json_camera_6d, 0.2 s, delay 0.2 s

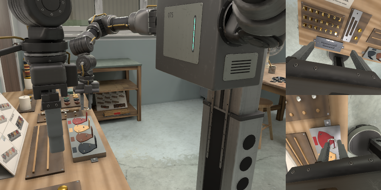R -268 56 1099, -7 96 26, 89 -6 45, 25. L -156 60 411, -1 96 29, -39 -27 88, 110. Base. Camera 450, 1 -96 -29
{"right": {"position": [-0.268, 0.056, 1.099], "rotation": [-0.452, -0.261, 0.853, 0.889, -0.056, 0.454], "gripper": 0.025}, "left": {"position": [-0.156, 0.060, 0.411], "rotation": [-0.920, 0.109, -0.375, -0.391, -0.270, 0.880], "gripper": 0.110}, "base": [0.000, 0.000, 0.000]}

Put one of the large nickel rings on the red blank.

{"right": {"position": [-0.262, 0.062, 1.091], "rotation": [-0.358, -0.271, 0.894, 0.931, -0.028, 0.364], "gripper": 0.014}, "left": {"position": [-0.156, 0.060, 0.411], "rotation": [-0.920, 0.109, -0.375, -0.391, -0.270, 0.880], "gripper": 0.110}, "base": [0.000, 0.000, 0.000]}
